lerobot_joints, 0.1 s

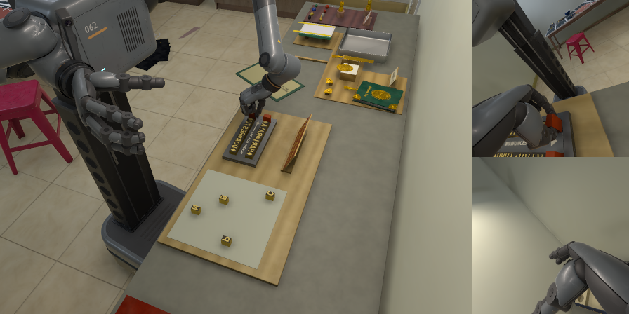R joints -38 95 63 140 -143 59 -21, 514 -279 523, 89 43 -12, 44 -90 4, 96, tips 17 -13 122, 29 106 123, 6 107 125, -18 107 121. L joints 69 76 -97 111 121 -68 -113, 373 261 55, -2 2 -100, 83 56 -1, 5, tips 12 -31 122, 25 -61 125, 6 -44 66, -13 -42 59. Torso joints 713. Camera 864 -557 849, -39 56 -73, 85 53 -5
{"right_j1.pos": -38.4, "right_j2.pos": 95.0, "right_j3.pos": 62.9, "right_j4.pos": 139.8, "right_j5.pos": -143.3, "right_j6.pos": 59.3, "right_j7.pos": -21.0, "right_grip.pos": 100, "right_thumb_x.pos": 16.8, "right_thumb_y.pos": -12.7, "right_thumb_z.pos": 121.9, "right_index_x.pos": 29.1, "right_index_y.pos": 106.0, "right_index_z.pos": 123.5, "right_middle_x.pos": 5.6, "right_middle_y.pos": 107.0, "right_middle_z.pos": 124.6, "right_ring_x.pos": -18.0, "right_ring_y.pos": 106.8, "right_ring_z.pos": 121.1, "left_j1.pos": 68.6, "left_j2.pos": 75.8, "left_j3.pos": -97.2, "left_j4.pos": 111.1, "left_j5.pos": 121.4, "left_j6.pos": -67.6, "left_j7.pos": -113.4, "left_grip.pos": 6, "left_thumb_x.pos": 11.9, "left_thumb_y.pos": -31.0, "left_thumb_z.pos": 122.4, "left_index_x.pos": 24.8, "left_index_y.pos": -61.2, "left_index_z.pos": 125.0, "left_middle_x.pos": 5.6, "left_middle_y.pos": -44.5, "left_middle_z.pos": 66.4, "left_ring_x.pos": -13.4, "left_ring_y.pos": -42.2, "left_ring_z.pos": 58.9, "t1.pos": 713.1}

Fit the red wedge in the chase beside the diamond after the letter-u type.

{"right_j1.pos": -38.3, "right_j2.pos": 95.3, "right_j3.pos": 62.7, "right_j4.pos": 139.6, "right_j5.pos": -143.3, "right_j6.pos": 59.4, "right_j7.pos": -20.8, "right_grip.pos": 100, "right_thumb_x.pos": 16.8, "right_thumb_y.pos": -12.7, "right_thumb_z.pos": 121.9, "right_index_x.pos": 29.1, "right_index_y.pos": 105.9, "right_index_z.pos": 123.5, "right_middle_x.pos": 5.6, "right_middle_y.pos": 107.0, "right_middle_z.pos": 124.6, "right_ring_x.pos": -18.0, "right_ring_y.pos": 106.8, "right_ring_z.pos": 121.1, "left_j1.pos": 68.2, "left_j2.pos": 75.4, "left_j3.pos": -97.1, "left_j4.pos": 110.5, "left_j5.pos": 121.5, "left_j6.pos": -67.1, "left_j7.pos": -113.3, "left_grip.pos": 0, "left_thumb_x.pos": 22.5, "left_thumb_y.pos": -66.5, "left_thumb_z.pos": 105.4, "left_index_x.pos": 21.8, "left_index_y.pos": -24.8, "left_index_z.pos": 104.1, "left_middle_x.pos": 5.6, "left_middle_y.pos": -43.9, "left_middle_z.pos": 65.0, "left_ring_x.pos": -13.3, "left_ring_y.pos": -42.4, "left_ring_z.pos": 57.6, "t1.pos": 713.0}
